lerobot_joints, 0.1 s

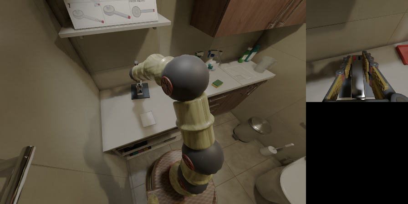R joints -17 14 15 98 -71 17 -96, 771 151 197, 76 -6 -65, -7 -100 0, 31. Torso joints 108. Base. Camera 45 176 753, 60 -13 -79, -21 -98 0
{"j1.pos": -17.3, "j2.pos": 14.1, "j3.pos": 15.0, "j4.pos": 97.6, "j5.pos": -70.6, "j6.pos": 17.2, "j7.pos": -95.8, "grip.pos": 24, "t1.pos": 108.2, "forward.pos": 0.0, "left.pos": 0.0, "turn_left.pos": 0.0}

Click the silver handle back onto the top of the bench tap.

{"j1.pos": -17.1, "j2.pos": 15.2, "j3.pos": 15.2, "j4.pos": 97.5, "j5.pos": -69.9, "j6.pos": 16.8, "j7.pos": -96.1, "grip.pos": 14, "t1.pos": 107.6, "forward.pos": 0.0, "left.pos": 0.0, "turn_left.pos": 0.0}
